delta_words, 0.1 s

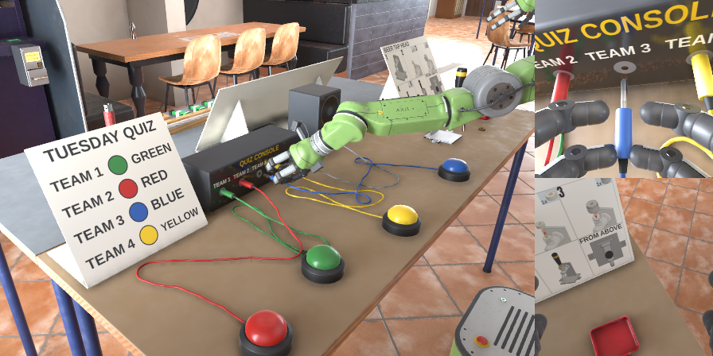R 891 190 1700, -29 71 65, 91 0 41, 126, tips 18 -74 147, 18 74 147, -18 74 147, -18 -74 147. L 26 492 1004, -65 70 30, 63 27 72, 20, tips 18 18 131, 18 -18 130, -18 -12 131, -18 12 132. Base. Camera 546, 0 44 90, 100 0 0

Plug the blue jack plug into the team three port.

R right 0 L left 2 down 1 away 1t500500500i500500500m500511494r500489494 B500500500
